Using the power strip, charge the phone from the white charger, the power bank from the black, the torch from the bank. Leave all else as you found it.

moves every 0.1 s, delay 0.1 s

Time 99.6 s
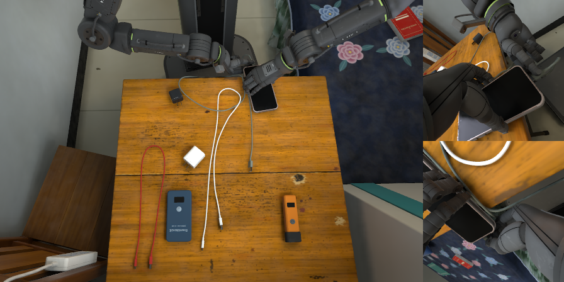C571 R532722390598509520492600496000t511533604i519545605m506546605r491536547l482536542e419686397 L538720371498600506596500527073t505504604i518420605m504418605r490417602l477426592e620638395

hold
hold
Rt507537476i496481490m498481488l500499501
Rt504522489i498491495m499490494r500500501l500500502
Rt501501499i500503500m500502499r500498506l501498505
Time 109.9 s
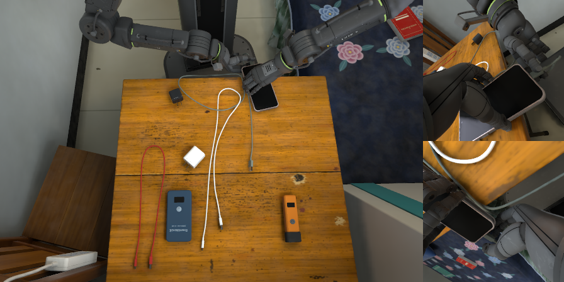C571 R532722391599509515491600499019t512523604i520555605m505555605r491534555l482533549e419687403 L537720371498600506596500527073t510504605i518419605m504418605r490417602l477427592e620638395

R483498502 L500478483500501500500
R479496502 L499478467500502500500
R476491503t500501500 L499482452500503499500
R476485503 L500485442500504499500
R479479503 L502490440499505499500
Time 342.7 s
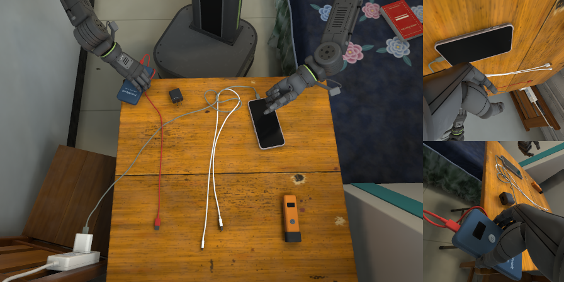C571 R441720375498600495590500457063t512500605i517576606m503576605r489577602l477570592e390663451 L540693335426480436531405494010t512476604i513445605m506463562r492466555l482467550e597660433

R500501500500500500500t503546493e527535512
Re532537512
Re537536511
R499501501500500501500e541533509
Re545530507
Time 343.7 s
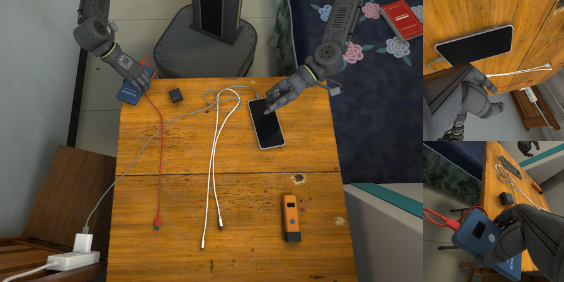C571 R441720374498600495590499457063t513500605i517576606m502576605r489576602l477570592e415685457 L540693335426480436531405494010t512476604i513445605m506463562r492466555l482467550e597660433

hold
hold
R500501501
R501501502
R502501503 B502500500
R503501504 B503499499
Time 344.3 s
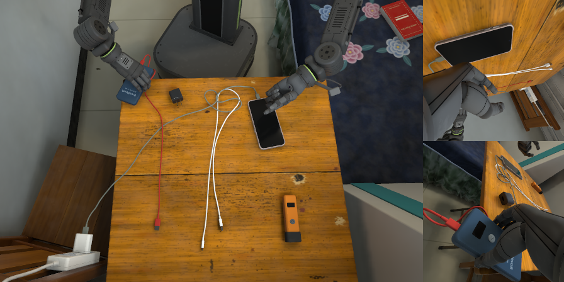C571 R441720374498600495590500457063t513500605i516576606m502576605r489576602l477570592e416685457 L539693335426480436531405494010t512476604i513445605m506463562r492466555l482467550e597660433

R504501504 B504499499
R505501506 B505499499
R506501507 B507499498
R507501507 B508498498
R508501508500499500500 B509498498
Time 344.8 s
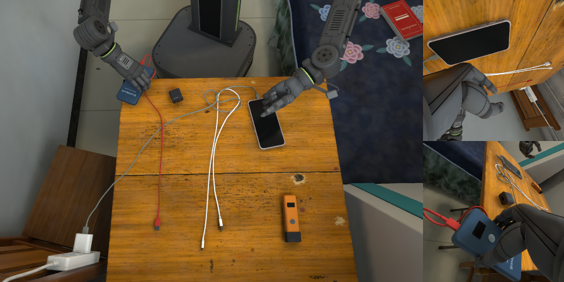C571 R441720374498600495590500457063t513500605i517576606m503576605r489576602l477570592e415686457 L537693332426479436531405494010t512476604i513445605m506463562r492466555l482467550e595660430

R509501509 B509498497
R510501510 B510498497
R512501512 B511498497
R513501513501499501500e500504508 B512498497
R514501513e500503508 B513497497
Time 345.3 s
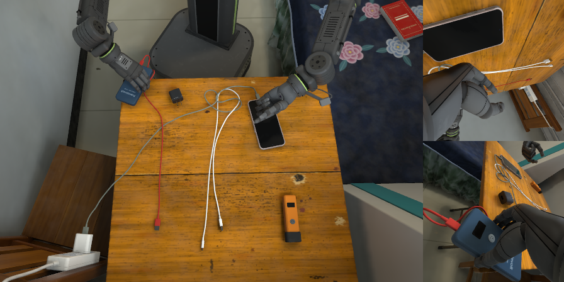C571 R440720374498600495590499456063t513500605i517576606m502576605r489576602l477570592e412688456 L532693327425480437531405494010t512476604i513445605m506463562r492466555l482467550e591660425

R515501514e500504508 B513497497
R515501514500499500500 B514497496
R516501515 B515497496
R516501515500499500500 B515497496
R517501516 B515497496
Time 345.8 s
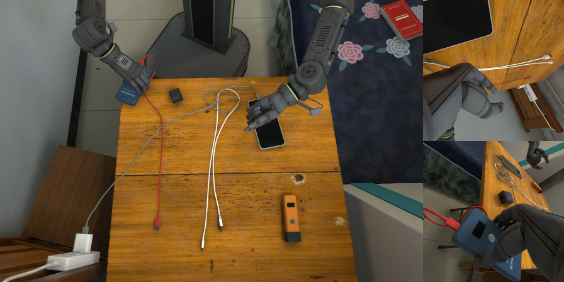C571 R440720374498600495590499457063t513500605i517576606m503576605r489576602l477570592e407690455 L525693321424480438531405493010t512476604i513445605m506463562r492466555l482467550e586660418

R518501516500499501500 B516496496
R519501517 B517496496
R518501517501498500500 B517497496
R518501517 B516497495
R519501517 B516496495
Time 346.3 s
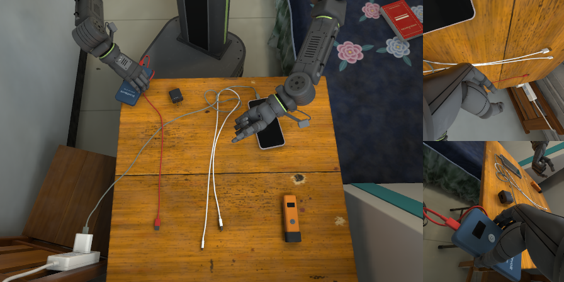C571 R440720374498600495590500456063t513500605i517576606m503576605r489576602l477570592e403692454 L517693314423480439531405493010t512476604i513445605m506463562r492466555l482467550e579660409

R519501518500499500500 B517496496
R519501518e503503510 B517497496
R518501517500499501500 B516497496
R519501517 B516496496
R519501517500498500500 B516496496
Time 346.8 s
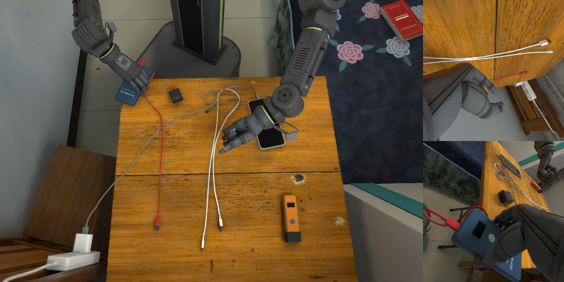C571 R440720374498600495590500456063t514500605i517576606m502575605r489576602l477570592e399694452 L508693306422480441531405492010t512476604i513445605m506463562r492466555l482467550e572660401

R518501517 B515497496
R517501517 B515497496
R517501516501499501500 B514497496
R516501516 B514497496
R516501515 B513497497
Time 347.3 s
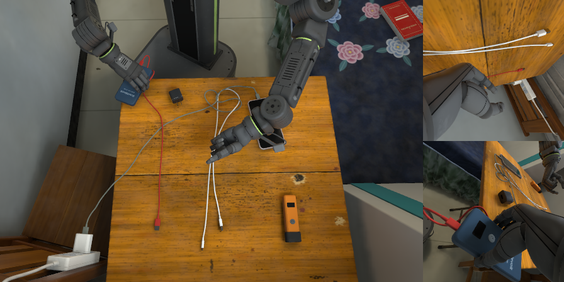C571 R440720374498600495590499456063t513500605i516576606m502576605r489576602l477570592e395695451 L500693300421480442531405492010t512476604i513445605m506463562r492466555l482467550e565660393

R515501514500499500500 B512497497
R514501514500498500500 B511498497
R513501513 B511498497
R513501512 B510498497
R512501511 B509498498
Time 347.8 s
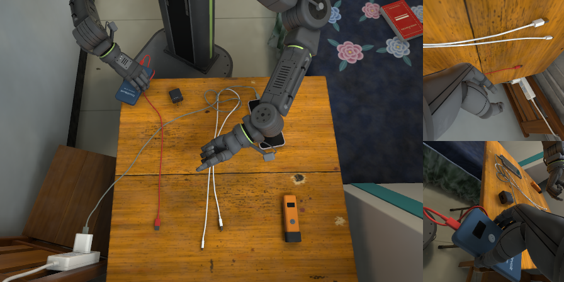C571 R440720374498600495590500456063t514500605i516576606m502575605r489576602l477570592e392696450 L493693294421480443530405492010t512476604i513445605m506463562r492466555l482467550e560660387

R510501510 B508499498
R509501509 B507499498
R508501508501499500500 B506499498
R507501507 B505499499
R506501506 B504499499
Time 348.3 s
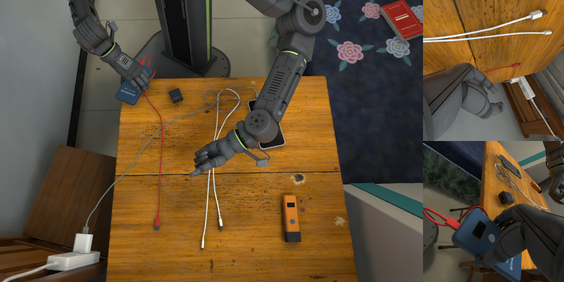C571 R441720374498600495590499456063t514500605i516576606m502575605r489576602l477570592e391697450 L490693291420480443530405491010t512476604i513445605m506463562r492466555l482467550e556660383

R505501505
R503501504500499501500 B501499500
hold
hold
hold
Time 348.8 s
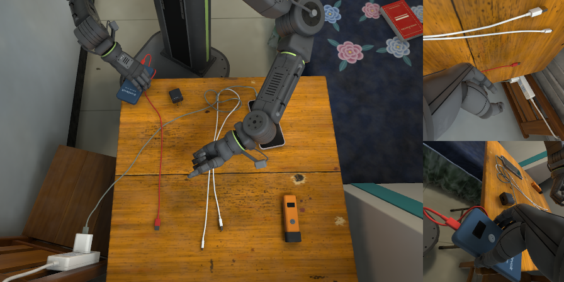C571 R441720375498600495590500457063t514500605i516576606m502576605r489576602l477570592e391697449 L488693290420480443530405491010t512476604i513445605m506463562r492466555l482467550e555660382

R500500501500500500500 Lt500501500i500499500
Lt500507502i500492502m499500507
Lt500518502i502481502m498492525
Lt500527500i505473500m499469539
Lt501526498i505475497m500450533
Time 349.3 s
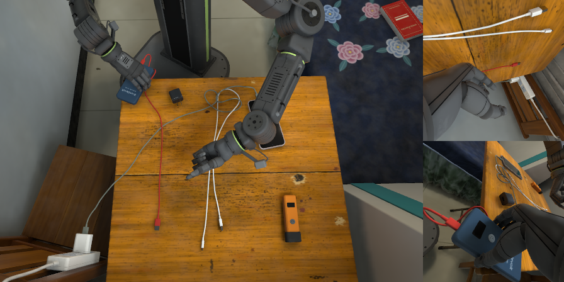C571 R441720375498600495590499456063t514500605i516576606m502575605r489576602l477570592e391697450 L488693290420480443530405491030t512488606i514431607m504461580r492466555l482467550e555660382

Lt501518497i505485497
Lm502475503
Lt500503499
hold
Le498504502
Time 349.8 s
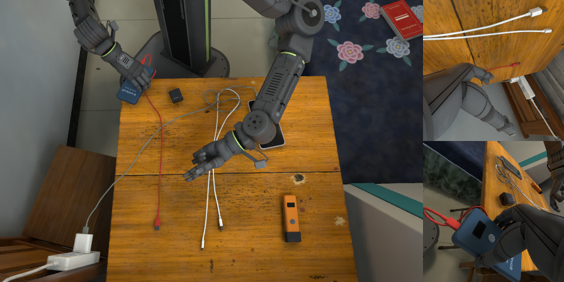C571 R441720375498600495590499457063t514500605i516576606m502575605r489576602l477570592e391697449 L488693290420480444530405491081t513511603i519411604m505411606r492466555l482467550e555660382

Le493513506
Le487523509
Lt500494501i500501500m500501499e482529511
L501500500501501496500t500488501i500507501m500507499e485523507
L503501499501501491500t500484501i500512501m500511500
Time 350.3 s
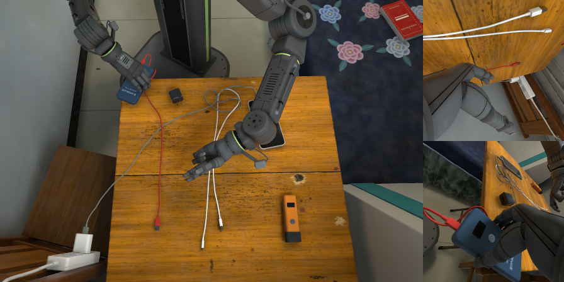C571 R441720375498600495590499457063t514500605i516576606m502575605r489576602l477570592e391697450 L488693290420480444530405491081t513507604i519412605m505412605r492466555l482467550e552666384

L505503497502502484500t500487500i500514500m500513500
L507503495503503478500t500488500i500512500m500513500
L509504494504504473500t500486500i500512500m500512500
L510505493504504470500t500487500i500512500m500512500
L510505492504505469500t500495500i500512500m500512500
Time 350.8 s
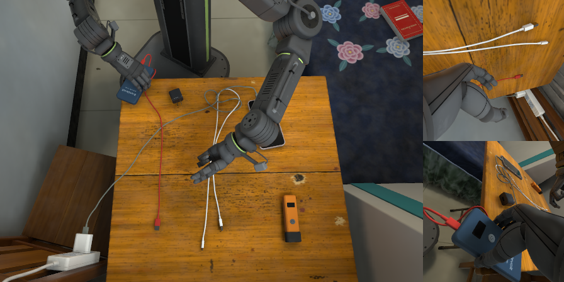C571 R441720375498600495590499457063t514500605i516576606m502575605r489576602l477570592e391697449 L491695288416503447504401487041t513485605i519433605m505431605r492466555l482467550e554662380

L509506492504505468500t500497500i500505500m500505500
L509506492505505467500t500498500i500504500m500505500
L509506492505505467500t500493498i500503499m500503499
Rr501494500 L508505492505505467500t499500500i500501500m500501500e490456460
L511505492504505467500t500494499i500503499m500503499e485474465
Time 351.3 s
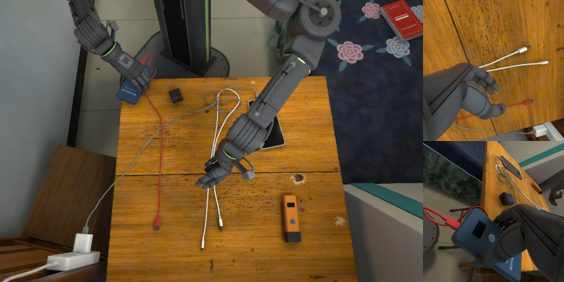C571 R441720375498600495590499457063t514500605i516576606m502575605r489576602l477570592e391697450 L494699285421539453465408483025t513479604i519442605m505441605r492466555l482467550e556643365

L512505492504504467500t502482495i499510498m500509497r500500498l500500498
L512505492504504467500t500498500i500501500m500501500r500501500l500501500
L508505493504504470500t499507501i501496501m500497501r500500501l500500501e477525481
L504505493504504473500m500495502e476517479
L501505494503504475500t500506501e478499475
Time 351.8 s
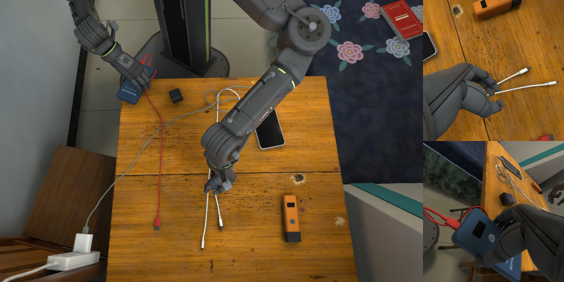C571 R441720375498600495590499457063t514500605i516576606m502575605r490576602l477570592e391697450 L499703282446575462425436482019t513475604i520444605m505443605r492466555l482467550e549641355

L501505495503504477500e479483472
L503504496503503479500e480473472
L505504496503503480500e478470472
L506504496503503479500e474469472
L507505495503503478500e466469469
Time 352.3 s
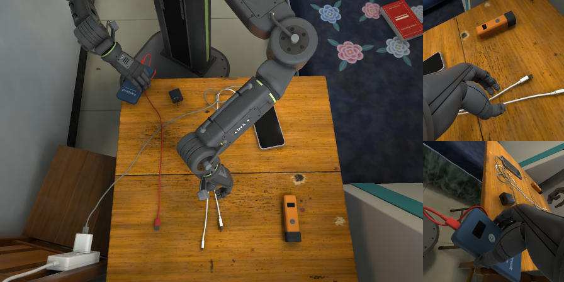C571 R441720375498600495590499457063t514500605i516576606m502575605r490576602l477570592e391697450 L500706280467588467410460484024t513479604i520442605m505442605r492466556l482467550e541636344

L508504494503503476500e462471470
L509505491503503475500e456477471
L509507487502503476500e452485473
L507509484502502482500e457495479
L503511482501502489500e464502485
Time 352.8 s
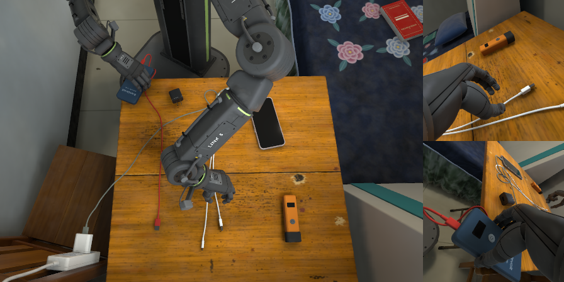C571 R441720375498600495590499457063t514500605i516576606m502575605r490576602l477570592e391697450 L504710276497596472401493487024t513479604i520442605m505442605r492466556l482467550e526626333

L501509486500501495500
hold
hold
hold
hold
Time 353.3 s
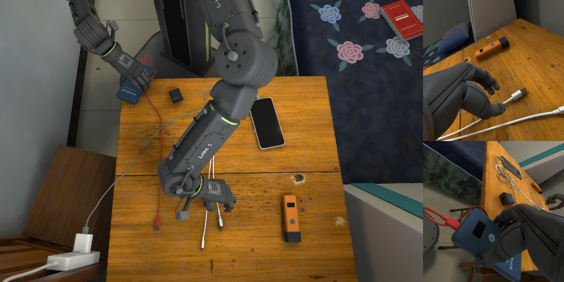C571 R441720375498600495590499457063t514500605i517576606m502575605r490576602l477570592e391697450 L505713272503596473401500488024t513479604i520442605m505442605r492466556l482467550e517627329

hold
hold
hold
L500498502
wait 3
L500503495500499500500t500503500i500498500m500497500
L501507489500498500500
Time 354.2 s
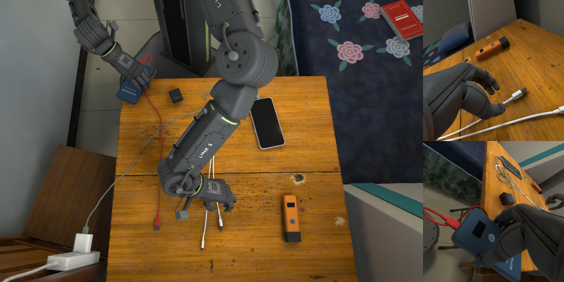C571 R441720375498600495590499457063t514500605i517576606m502575605r490576602l477570592e391697450 L505713272503596473401500488024t513479604i520442605m505442605r492466556l482467550e517627329

L502511482500497499500m500498500
L503514480500497499500
L502516484
L501515491
L500510497499499500500
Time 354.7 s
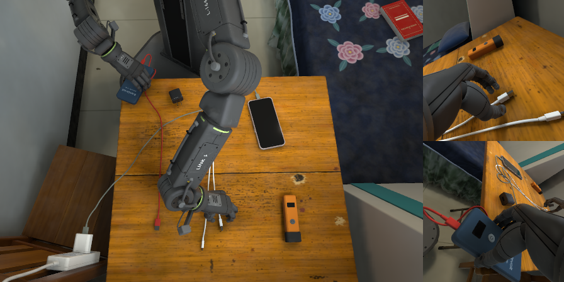C571 R441720375498600495590499457063t514500605i517576606m502575605r490576602l477570592e391697450 L506718266505596474401501485029t513482604i520440605m505440605r492466556l482467550e510632328

L500505500
L500502501
hold
hold
Lt500498500i500502500m500501501
Lt500495500i500505500m500503501
